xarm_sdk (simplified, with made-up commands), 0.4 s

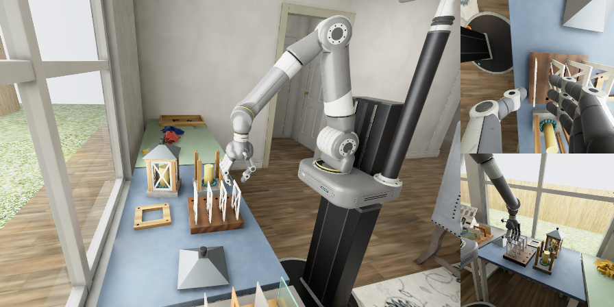R 422 -152 211, 3 0 -100, 99 -11 3, 40, tips 0 -33 176, 30 31 178, 0 31 178, -30 31 178. Base. Camera 771 648 665, -34 -87 -36, -94 34 6
arm.set_servo_cartesian([421.6, -151.7, 210.7, 178.2, -0.2, 83.6])
arm.set_gripper_position(224)
arm.move_thumb(0.0, -32.8, 176.1)
arm.move_index(30.3, 30.9, 178.0)
arm.move_middle(0.0, 30.6, 178.4)
arm.move_ring(-30.3, 30.7, 177.9)
base.move(0.0, 0.0, 0.0)

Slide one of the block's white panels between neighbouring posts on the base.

arm.set_servo_cartesian([418.8, -150.1, 187.2, 177.4, -0.1, 83.6])
arm.set_gripper_position(160)
arm.move_thumb(0.0, -27.8, 176.1)
arm.move_index(30.3, 25.9, 178.0)
arm.move_middle(0.0, 24.6, 178.4)
arm.move_ring(-30.3, 25.1, 177.9)
